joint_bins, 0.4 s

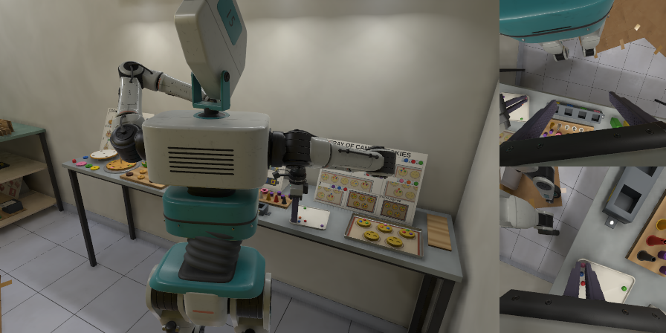R joints 58 66 -83 126 66 -80 154, 333 -270 22, 1 0 -100, 100 -6 1, 11. L joints 125 20 -104 122 -62 73 -87, 300 41 244, 0 0 -100, 0 100 0, 128. Torso joints 391. Base. Camera -758 -194 688, 92 9 -38, 10 -99 1

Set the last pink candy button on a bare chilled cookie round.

135 152 138 139 146 123 113 19 128 128 128 128 128 128 128 255 128 128 128 128
